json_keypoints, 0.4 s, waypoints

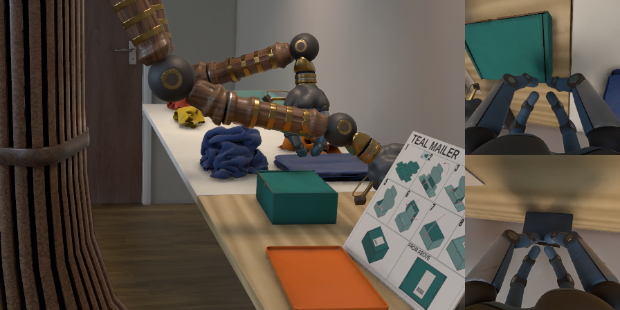R 920 -136 885, 83 3 -55, 29 83 48, 19, tips 0 -21 179, 19 0 179, 0 18 179, -20 0 179. L 614 105 939, 10 -21 -97, -81 55 -20, 29, tips 0 24 179, 25 0 178, 0 -24 179, -25 0 179. Base. Camera 615 -1854 1323, -10 97 -20, 99 11 3
{"right": {"points": [819.8, -139.4, 951.1, 913.9, -152.4, 875.2, 925.3, -119.7, 894.0], "thumb": [0.0, -20.9, 178.6], "index": [19.2, 0.0, 179.3], "middle": [0.1, 18.1, 179.2], "ring": [-20.4, 0.4, 179.0]}, "left": {"points": [602.8, 130.5, 1055.3, 594.4, 118.6, 933.7, 634.1, 91.9, 943.4], "thumb": [0.0, 24.4, 179.0], "index": [24.5, -0.1, 178.4], "middle": [0.3, -24.0, 178.7], "ring": [-24.8, 0.0, 178.6]}, "base": [0.0, 0.0, 0.000]}

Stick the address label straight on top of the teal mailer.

{"right": {"points": [819.8, -139.8, 953.5, 916.1, -146.7, 881.2, 923.3, -126.2, 892.9], "thumb": [0.0, -13.4, 178.7], "index": [9.7, 0.0, 178.5], "middle": [0.1, 9.8, 179.0], "ring": [-11.5, 0.4, 179.1]}, "left": {"points": [602.9, 130.6, 1055.3, 594.4, 118.7, 933.7, 634.3, 91.9, 943.4], "thumb": [0.0, 25.2, 178.3], "index": [24.9, -0.1, 178.6], "middle": [0.3, -24.4, 178.8], "ring": [-25.2, 0.0, 178.7]}, "base": [-0.1, 0.0, 0.000]}
